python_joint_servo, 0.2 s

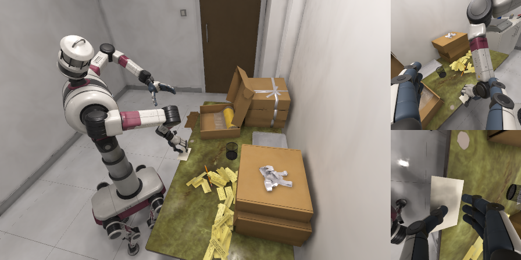R joints 78 5 43 91 -134 -68 145, 480 -100 38, 44 -27 -85, 73 -44 52, 28, tips 0 -25 146, 23 20 146, 0 20 146, -23 20 147. L joints 115 51 46 120 26 -18 -48, 467 47 418, 18 -92 -34, -96 -8 -28, 126, tips 0 76 145, 23 -74 147, 0 -74 147, -23 -74 147. Torso joints 334. Camera 106 -1087 1078, 34 69 -64, 86 -51 -9
right.servo_j([1.353, 0.090, 0.759, 1.583, -2.344, -1.180, 2.527])
right.gripper.move(0.028)
right.move_thumb(0.000, -0.025, 0.146)
right.move_index(0.023, 0.020, 0.146)
right.move_middle(0.000, 0.020, 0.146)
right.move_ring(-0.023, 0.020, 0.147)
left.servo_j([2.008, 0.897, 0.801, 2.095, 0.451, -0.306, -0.841])
left.gripper.move(0.126)
left.move_thumb(0.000, 0.076, 0.145)
left.move_index(0.023, -0.074, 0.147)
left.move_middle(0.000, -0.074, 0.147)
left.move_ring(-0.023, -0.074, 0.147)
torso.move(0.334)

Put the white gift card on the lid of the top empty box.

right.servo_j([1.264, -0.077, 0.683, 1.552, -2.453, -1.447, 2.708])
right.gripper.move(0.025)
right.move_thumb(0.000, -0.022, 0.145)
right.move_middle(0.000, 0.021, 0.147)
right.move_ring(-0.023, 0.021, 0.147)
